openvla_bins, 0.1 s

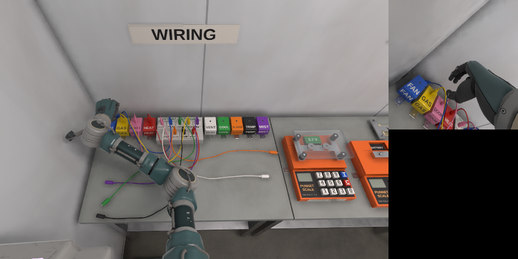R -339 -67 928, 11 9 99, -25 -96 11, 25, tips 15 26 125, 24 66 125, 6 66 125, -10 40 66, -22 39 59. Base. Camera 910, 1 -54 -84

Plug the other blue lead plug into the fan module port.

130 127 129 125 127 143 52 128 130 128 128 126 128 128 126 128 128 128 128 128 128 128 128 128 128
